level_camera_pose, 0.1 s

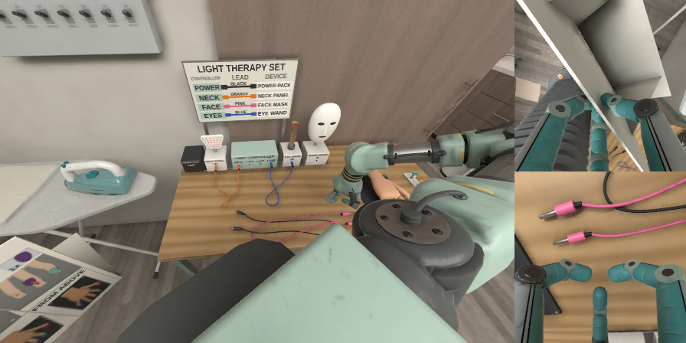R 320 574 370, 8 100 4, -80 4 60, 23, tips 0 -20 133, 17 9 133, -17 9 132. L -532 317 -59, -3 100 2, -82 -4 57, 0, tips 0 9 145, 5 -4 145, -5 -5 145. Base. Head -35 48. Camera 1484, 0 74 67, 100 0 0
R580644342508600504420504560023t500500500i500500500m500500500 L367579235497600502418496557000t500500500i500500500m500500500 B500500500 E500500

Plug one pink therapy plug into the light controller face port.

R586645336507600502433503575023t500501501i500501500 L367579235497600503418496557029t500476484i473518475m527518475
